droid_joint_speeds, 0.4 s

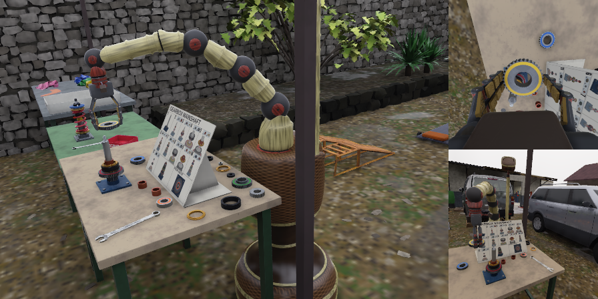R joints 23 38 8 53 0 81 68, 716 -291 249, -2 1 -100, -100 2 2, 92. Torso joints 104. Base. Camera 985 1333 670, -42 -84 -35, -88 48 -7

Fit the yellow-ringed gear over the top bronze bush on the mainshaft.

[-0.08, 0.29, -0.15, -0.36, 0.00, 0.22, 0.08, 0.38, 0.000, 0.000, 0.000, 0.000]
